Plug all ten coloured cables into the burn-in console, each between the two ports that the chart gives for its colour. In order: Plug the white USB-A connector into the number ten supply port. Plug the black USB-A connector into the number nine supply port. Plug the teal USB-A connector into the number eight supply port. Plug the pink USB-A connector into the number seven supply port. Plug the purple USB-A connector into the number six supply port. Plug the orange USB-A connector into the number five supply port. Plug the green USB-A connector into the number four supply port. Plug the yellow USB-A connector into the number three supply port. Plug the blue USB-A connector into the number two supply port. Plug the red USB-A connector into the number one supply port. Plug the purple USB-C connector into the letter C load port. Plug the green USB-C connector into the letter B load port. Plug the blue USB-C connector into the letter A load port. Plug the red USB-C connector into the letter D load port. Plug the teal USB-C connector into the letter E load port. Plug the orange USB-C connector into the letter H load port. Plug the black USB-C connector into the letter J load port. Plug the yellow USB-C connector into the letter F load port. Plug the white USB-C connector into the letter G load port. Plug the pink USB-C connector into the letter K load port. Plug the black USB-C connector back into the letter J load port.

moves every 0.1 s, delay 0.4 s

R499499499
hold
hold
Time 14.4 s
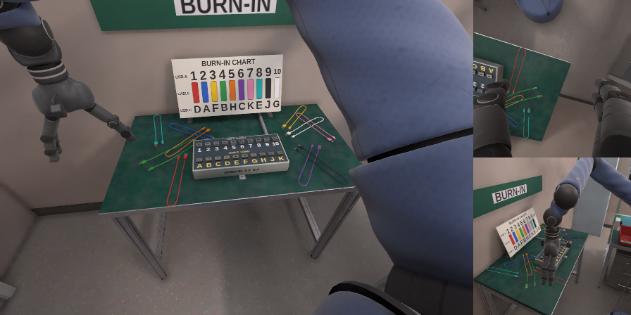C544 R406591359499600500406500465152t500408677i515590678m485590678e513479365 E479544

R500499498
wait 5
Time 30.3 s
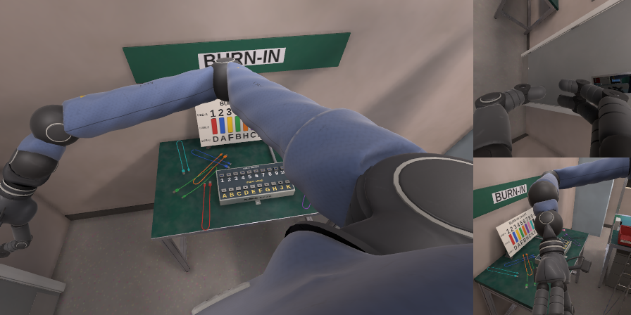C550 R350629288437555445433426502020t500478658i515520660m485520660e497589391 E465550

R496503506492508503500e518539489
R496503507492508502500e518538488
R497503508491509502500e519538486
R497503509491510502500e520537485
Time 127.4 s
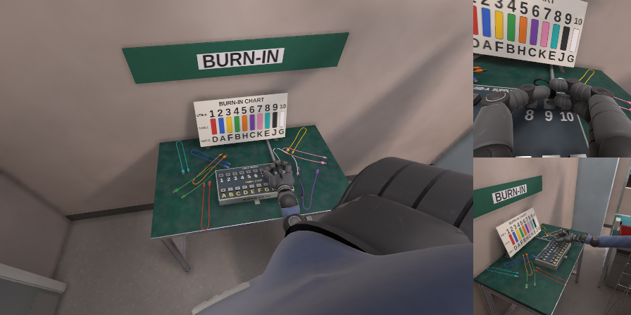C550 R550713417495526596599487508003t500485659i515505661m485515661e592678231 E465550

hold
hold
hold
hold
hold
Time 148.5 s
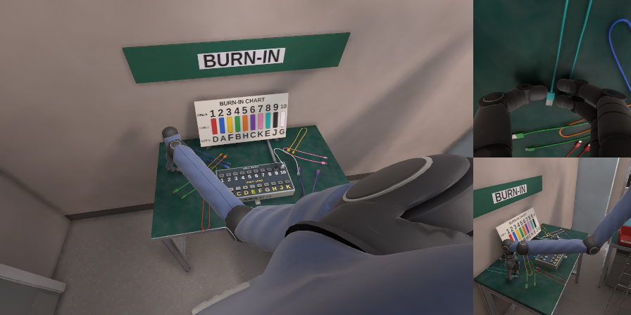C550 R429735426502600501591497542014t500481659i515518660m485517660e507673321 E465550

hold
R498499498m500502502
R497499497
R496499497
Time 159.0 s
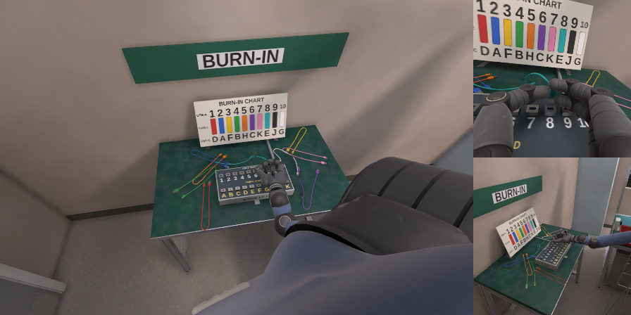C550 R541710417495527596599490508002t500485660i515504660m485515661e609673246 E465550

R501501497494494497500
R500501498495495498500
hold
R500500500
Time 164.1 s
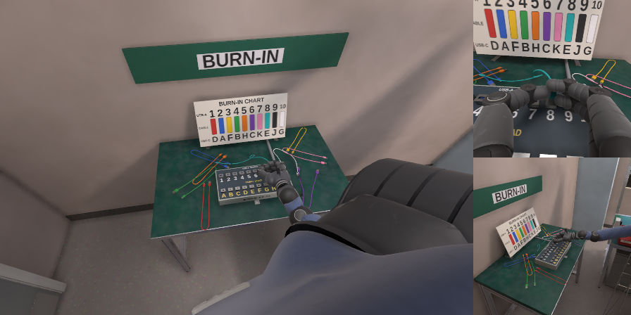C550 R542713416483538591598501518000t500486659i515499657m485515661e622666249 E465550

R498498503501499498500
R498499502501503499500
R499499499500500500500
hold
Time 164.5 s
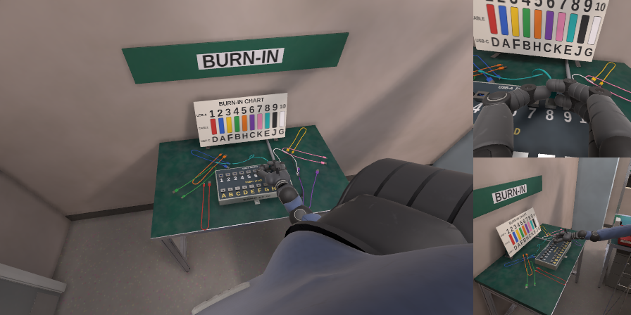C550 R541713416483539590598495521000t500486659i515499657m485516662e623666251 E465550

R500499500500498500500t500508495m500488493
hold
hold
hold
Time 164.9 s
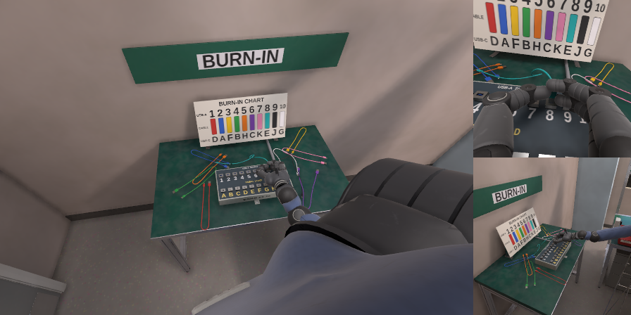C550 R541713416484539591598495520000t500487659i515499657m485516662e622666250 E465550

R500498500502500500500
R500497499504500501500
R500497498507500501500
R500497497509500501500
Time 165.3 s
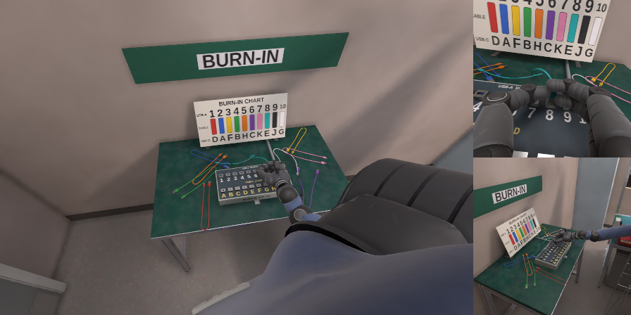C550 R541713416483539590598495520000t500486659i515499657m485516662e623666250 E465550

hold
R499499499503501500500
R499498500
hold
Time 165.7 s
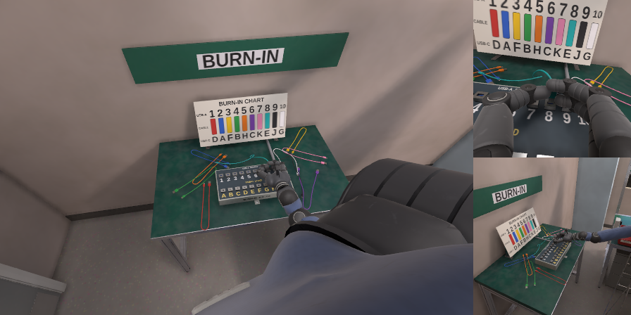C550 R542712416483531594598494520000t500486659i515499657m485516662e621667247 E465550

R500499499
R499500498502501498500
R498500498503502495500
R497500497504503494500
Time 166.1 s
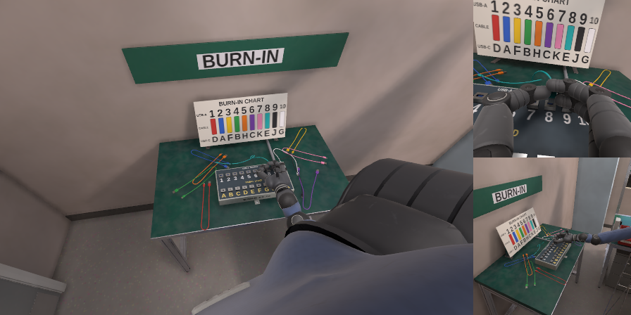C550 R542712416484529594598494519000t500486659i515499657m485516662e619667246 E465550

R498500497505503494500
R498500497505503494500e490506499
R498500498504503494500
R499500499
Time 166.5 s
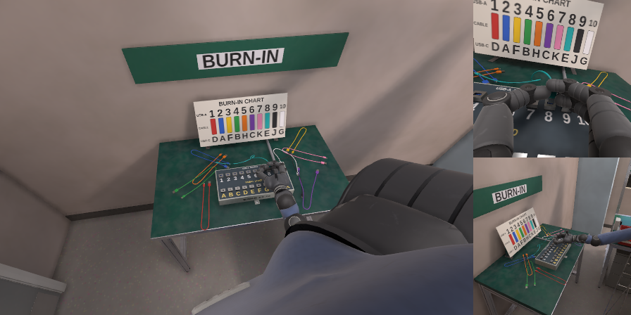C550 R541712415487526596598488516000t500486659i515499657m485516662e615670245 E465550

R499500500
R499500500501500500500
R499500500
R500500500
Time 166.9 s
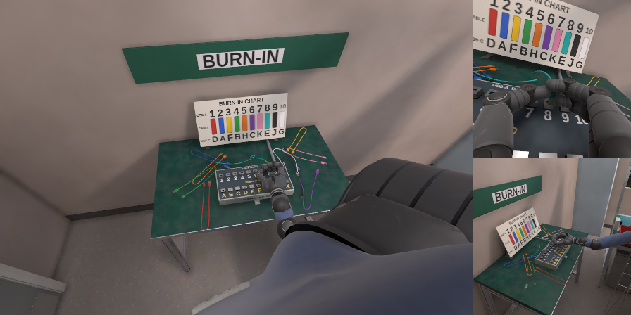C550 R541712415493521597597480512000t500486659i515499657m485516662e611672244 E465550

hold
hold
R500500500
hold
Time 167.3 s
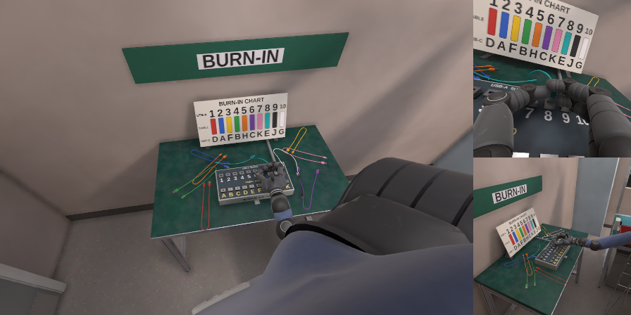C550 R541713415493521598597480512000t500486659i515499657m485516662e611672245 E465550

R500499499
hold
Rt500508496m500487492
hold
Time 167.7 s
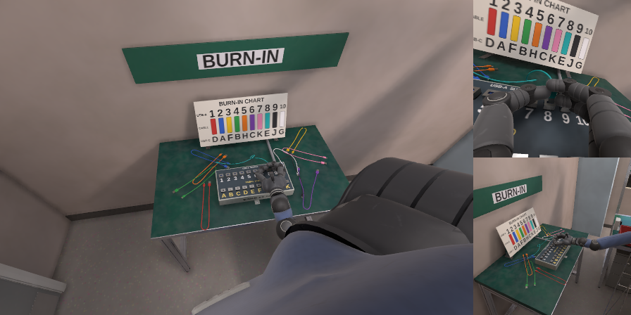C550 R541713416493521598597480512000t500486659i515499657m485516662e611672245 E465550

hold
hold
hold
R499499499500499500500
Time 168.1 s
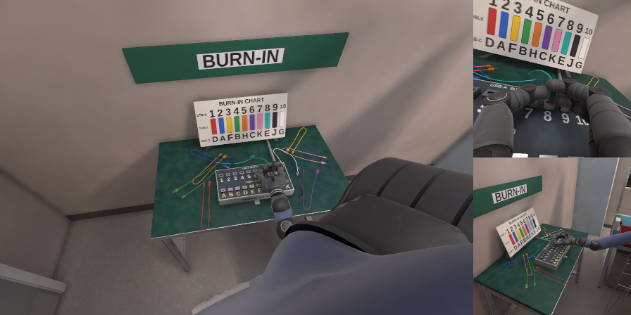C550 R541713415493521598597480512000t500486659i515499657m485515661e611672245 E465550

hold
R498499499500501500500
R498500498500502500500
R497499498
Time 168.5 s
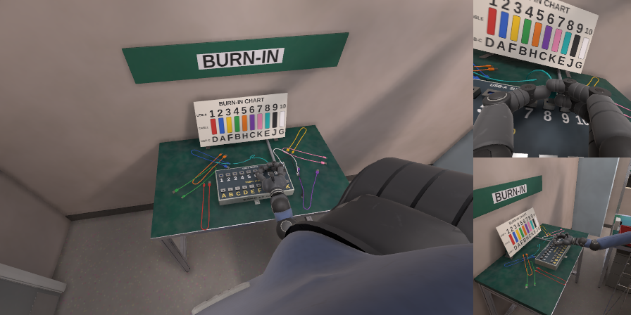C550 R541713415492521597597480512000t500486660i515499657m485515661e611672245 E465550

R498499499500499500500
R498499499
R499499499500500502500
R500499499499499505500
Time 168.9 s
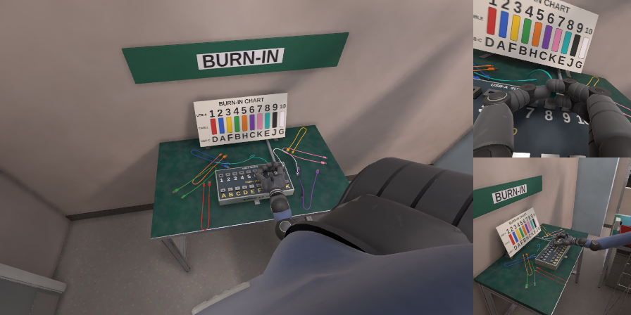C550 R541713415493521598597480511000t500486660i515499657m485515661e610673244 E465550

R500499499499500507500
R501499499499502507500
R501499499500503506500
R501499499500501504500
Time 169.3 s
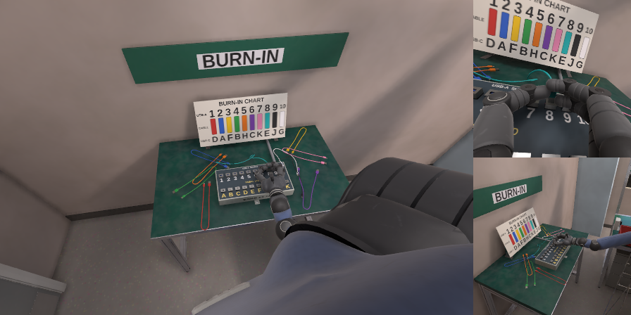C550 R540713415491521597598483512000t500486660i515499657m485515661e611672244 E465550

hold
hold
hold
hold
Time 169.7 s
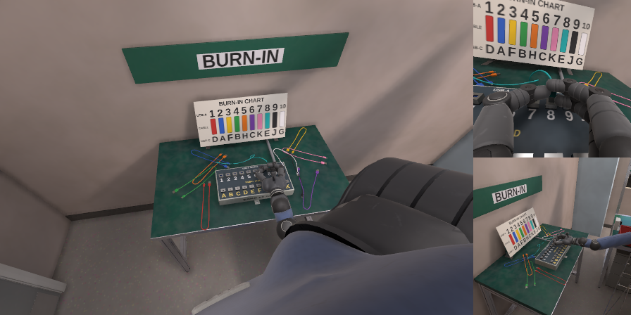C550 R541713415492521597599491510000t500486660i515499657m485515661e610672243 E465550

R499498499500498499500
R499498499501495498500
R500499499503493498500
R501500500503492498500
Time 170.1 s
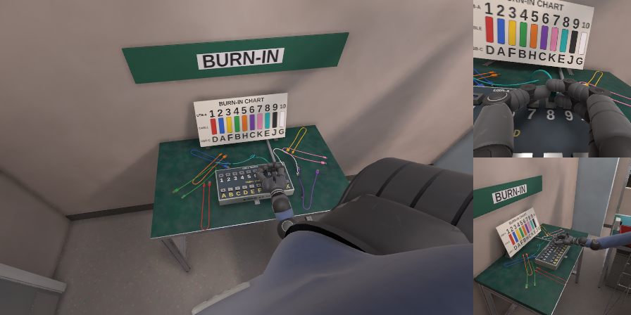C550 R541713415492521597599492510000t500486660i515499657m485515661e610672243 E465550

R501500499502492499500
R501499499501493500500t500509494i500498499m500488494
R500499499501495501500
R499499499501500502500
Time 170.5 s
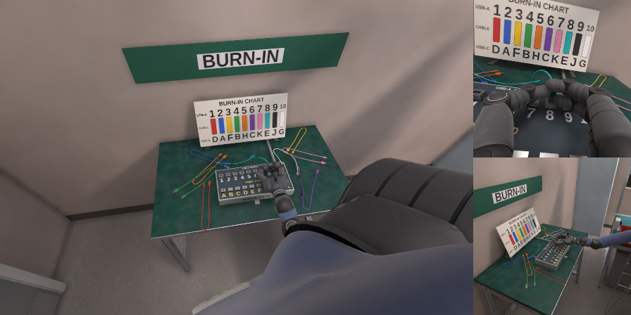C550 R541713415483519597598488519000t500486660i515499657m485515661e617669245 E465550

R499500499501502503500
R499500499501500503500
R500500500
R500499500500500501500
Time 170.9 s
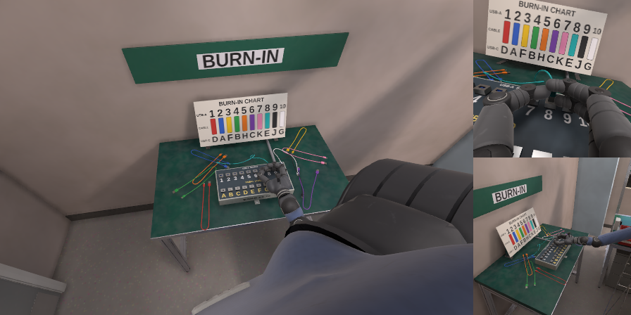C550 R541714415478518596596490524000t500486660i515499657m485515661e621666246 E465550

hold
R499499499500501500500
hold
hold
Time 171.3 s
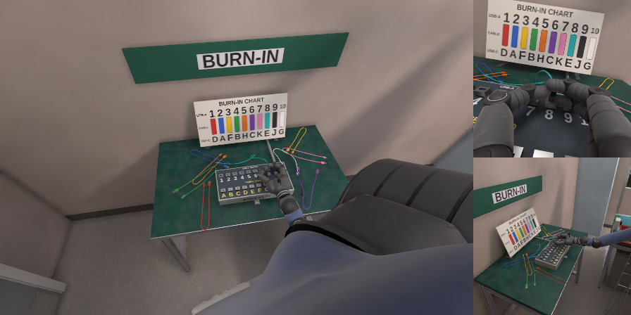C550 R541714415478516596597492524000t500486660i515499657m485515661e620667246 E465550

hold
R500499500498499500500
R500499501495499500500
R500498500492501499500
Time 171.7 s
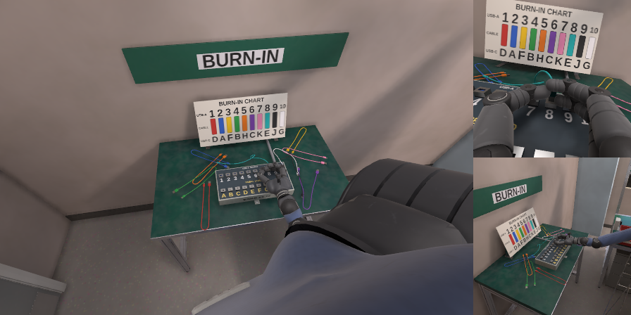C550 R541714415478516596597492523000t500486660i515499657m485515661e619667245 E465550

R499498500490503498500
R499499500490501498500
R499499499490498498500
R500500498492499499500
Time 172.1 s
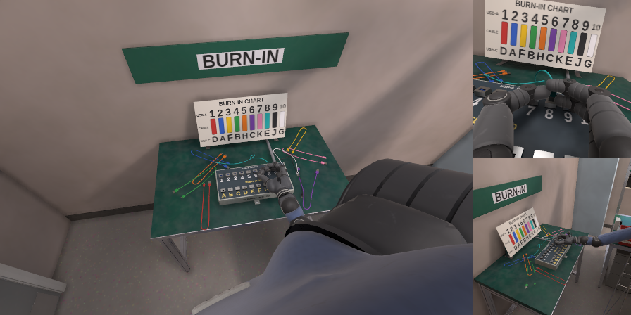C550 R541714415478523595597493524000t500486660i515499657m485515661e621666246 E465550

R499500499496502500500
R499501499t500510493m500489495
R499502499500499500500
hold
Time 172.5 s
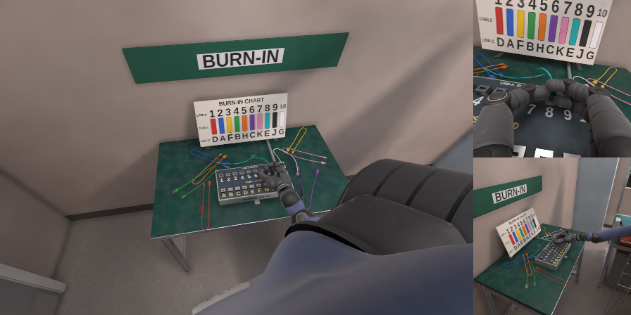C550 R542714415480536591597494524000t500486660i515499657m485515661e625664249 E465550

hold
hold
hold
hold
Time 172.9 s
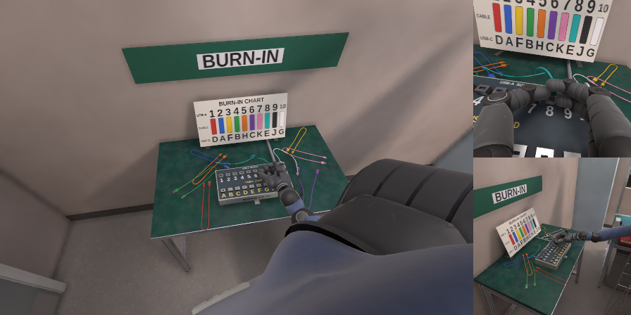C550 R542715415480537591597495524000t500487659i515499657m485516662e624664249 E465550

hold
hold
hold
hold
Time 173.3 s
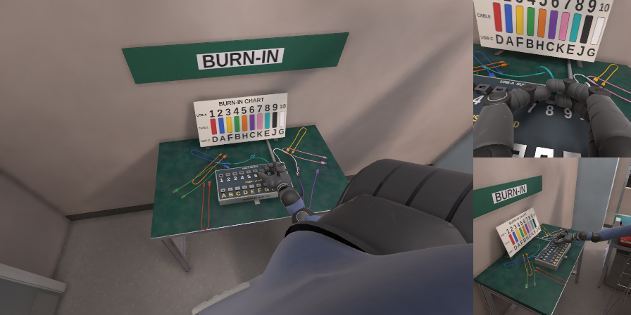C550 R541715415480537591597495524000t500487659i515499657m485516662e624664249 E465550

hold
hold
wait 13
R499499499t500507496i500497499
Rm500498500
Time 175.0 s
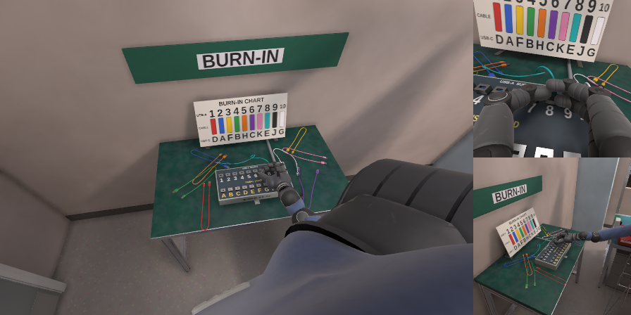C550 R542715415480537591597495524000t500488659i515499657m485515662e624664249 E465550

Ri500496499
hold
Rt500507496m500498499
hold
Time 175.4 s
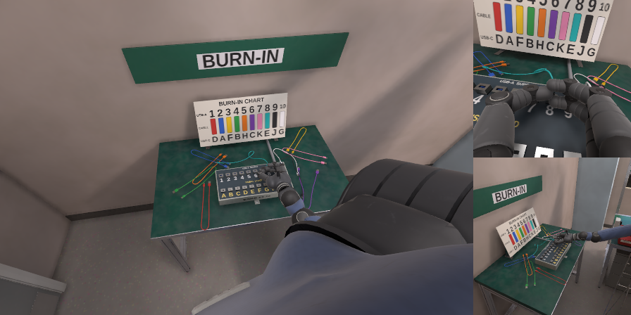C550 R541715415480537591597495524000t500491657i515500657m485505657e624664249 E465550

hold
hold
hold
hold
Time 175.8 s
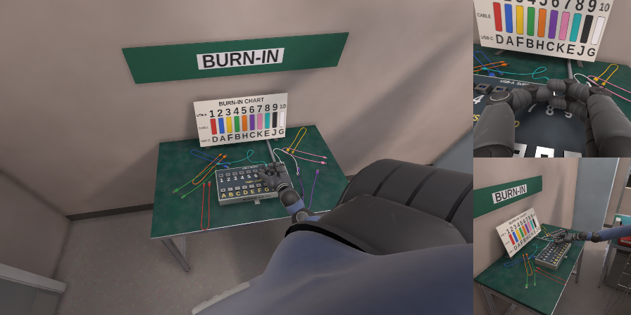C550 R541715415480537591597495524000t500491658i515500657m485505657e624664249 E465550

hold
hold
hold
hold
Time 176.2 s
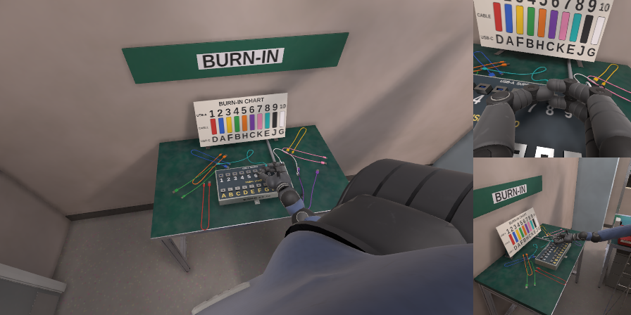C550 R541715415480537591597495524000t500491658i515500657m485505657e624664249 E465550

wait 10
R500497497t500508495i500494498m500497499
R501494495t500510494i500493497m500495498
R501489493t500505496i500499499m500500499e507494497
R501485492t500494500i500511501m500510502e509493497
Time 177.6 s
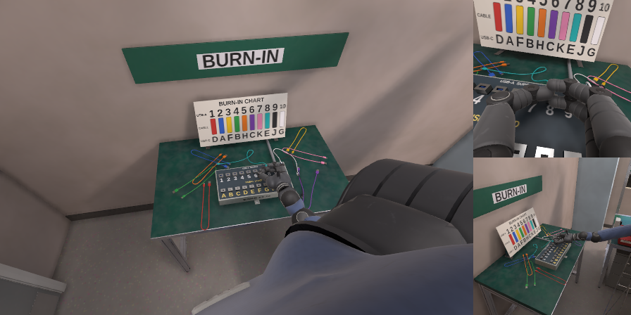C550 R541715415480537591597495524000t500491658i515500657m485505657e624664249 E465550

R500481494t500486502i500518502m500516503e508494499
R499481497e506496500
R499487499t500491501i500512502e504497501
Re502498502
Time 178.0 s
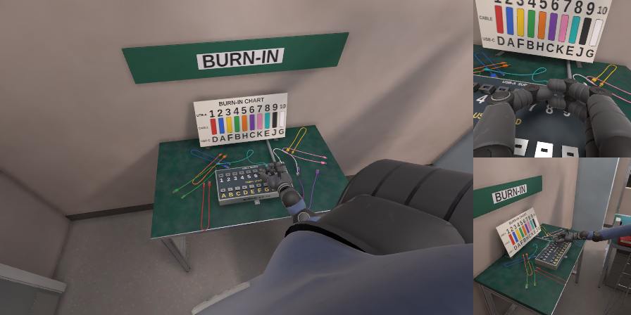C550 R542711412480537591597495524000t500491657i515503657m485506657e626663247 E465550

hold
Rm500501500
R499498500
R499497501497500499500
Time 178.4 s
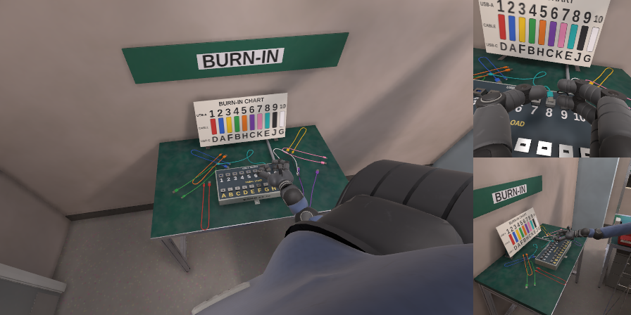C550 R542706412480537591597495524019t500478659i515520660m485520660e628661247 E465550

R498497502493499497500
R496497506486498495500
R495497509480498493500
R496497508481498494500e523484551
R497499506484498495500
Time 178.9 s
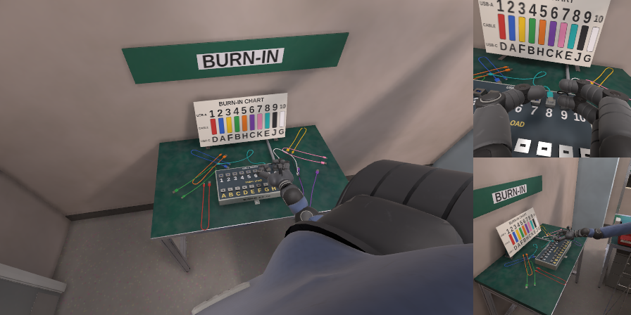C550 R542706412480540590597495524021t500478659i515521660m485521660e629661250 E465550

R497500504486498495500
R497499504486498495500e512486548
R497499504486498496500e507488550
R498500504488499496500e497497542
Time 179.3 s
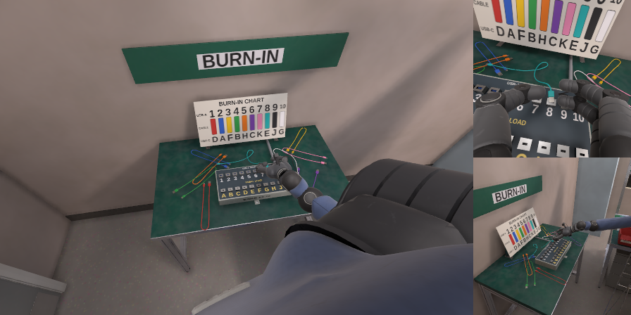C550 R541706415482559578596493528021t500478659i515521660m485521660e635657263 E465550

R499501503491499497500
R499500501493499498500
R499500500493499498500
R499499500494499498500
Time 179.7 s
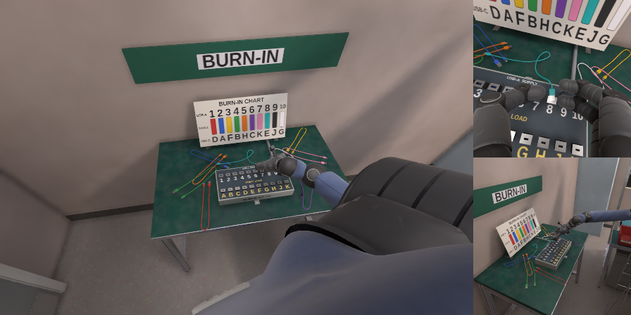C550 R540707417485575564595492531021t500478659i515521660m485521660e639653284 E465550

R498500501494499498500
R499501501494500498500
R500500502495500498500e484508516
R500498503495500498500e465525506
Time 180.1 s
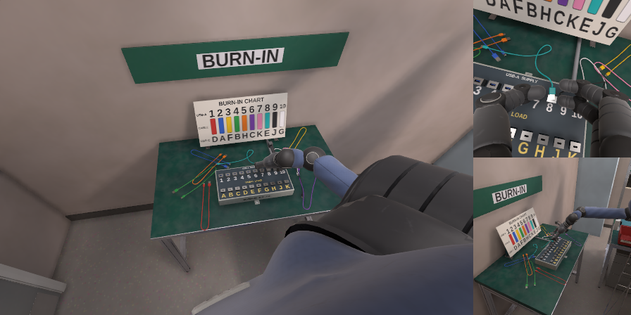C550 R540708417487581557594492533021t500478659i515521660m485521660e635654292 E465550

R500497503495500498500e442542498
R498499501494500498500e428548495
R496502498495499498500e429539498
Re454522501
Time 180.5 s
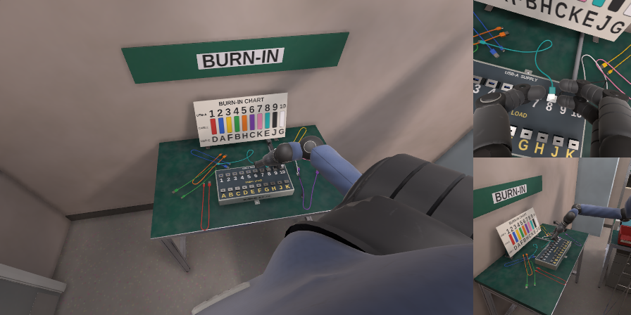C550 R540708418489585551594492534021t500478659i515521660m485520660e627660296 E465550

R499501498498500499500e479509504
Re487505504
hold
R499498500
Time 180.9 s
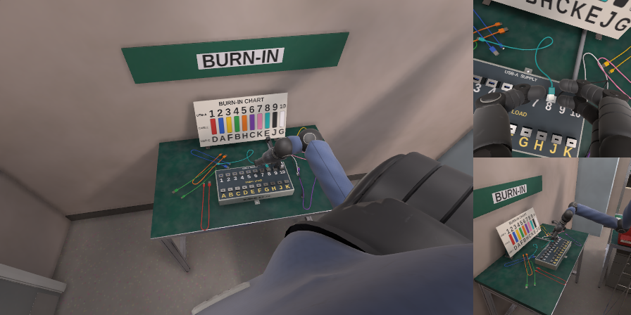C550 R540709418490589545593493536021t500478659i515521660m485521660e603675293 E465550

hold
hold
hold
hold
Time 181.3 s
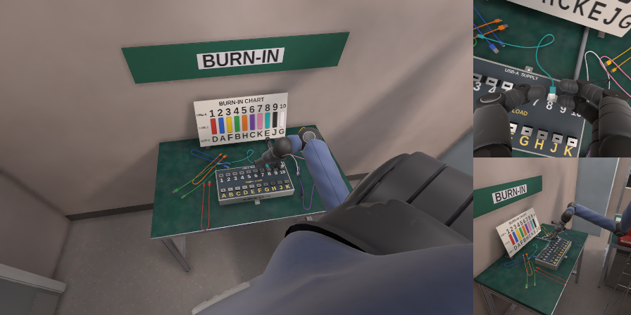C550 R540709418490589544593493536021t500478659i515521660m485520660e599676294 E465550

hold
R501498498
hold
hold
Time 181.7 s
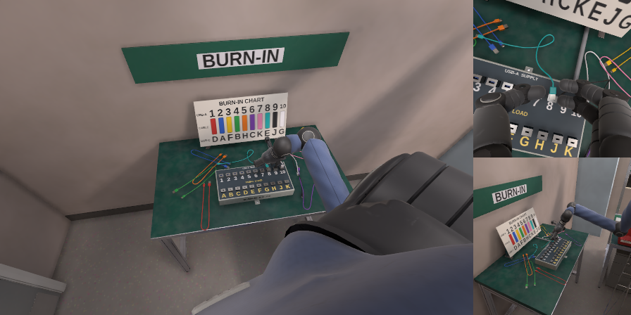C550 R539709418490589544593493536021t500478659i515521660m485520660e599676295 E465550

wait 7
R500499499m500501501
hold
hold
hold
R500498498501503501500e507497496
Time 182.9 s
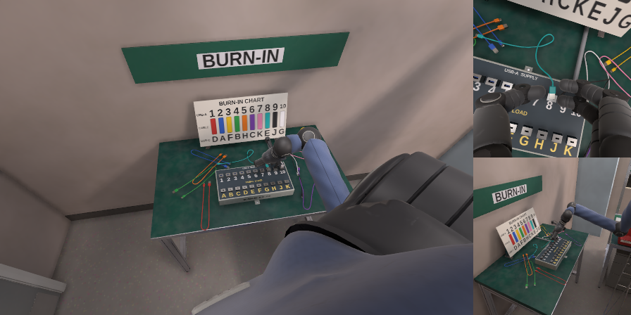C550 R540709418490589544593493536020t500478659i515521660m485520660e599676294 E465550

R500496498502506503500e514495491
R500489499504505503500m500502500e511496491
R499484499505502501500e503501491
R497486499506502499500m500501500e494506482
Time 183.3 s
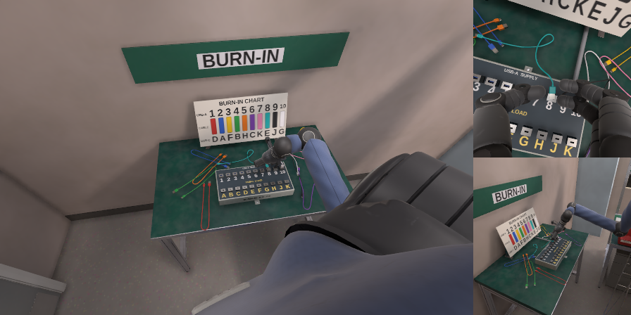C550 R540709418491589544594493534021t500478659i515521660m485520660e600676294 E465550

R497490499507504499500m500499500e493507472
R499492499507505498500e509500471
R500493498507505498500e532488478
R500493499508505499500e553475489
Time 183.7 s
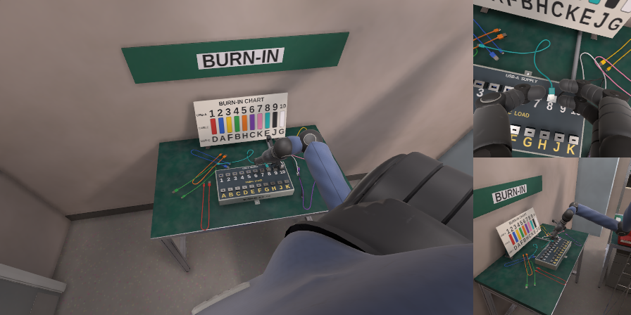C550 R539705419492586550596493529021t500478659i515521660m485522660e601676289 E465550

R500494499508505499500e566464501
R499493498508505499500e570455514
R499497499505508496500e549464524
R497504501499515492500e511485537
